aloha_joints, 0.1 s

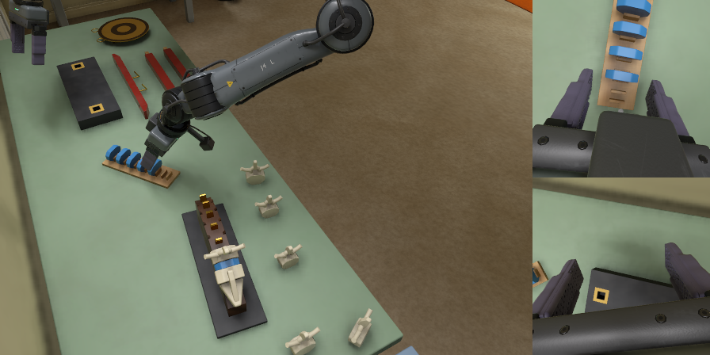R joints -32 11 26 124 -59 -57 -122, 302 -362 210, 41 0 -91, -16 -98 -7, 94. L joints 18 34 -64 91 -39 -26 21, 322 54 81, 7 -49 -87, -99 -13 -1, 64. Torso joints 785. Base. Camera 849 683 809, -59 -36 -72, -52 85 0
[0.307, 0.598, -1.119, 1.580, -0.675, -0.448, 0.361, 0.68, -0.566, 0.193, 0.461, 2.163, -1.025, -0.998, -2.134, 1.00, 0.785, 0.000, 0.000, 0.000]

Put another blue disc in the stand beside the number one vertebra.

[0.302, 0.579, -1.127, 1.538, -0.655, -0.428, 0.334, 0.68, -0.566, 0.193, 0.462, 2.163, -1.025, -0.997, -2.134, 1.00, 0.785, 0.000, 0.000, 0.000]
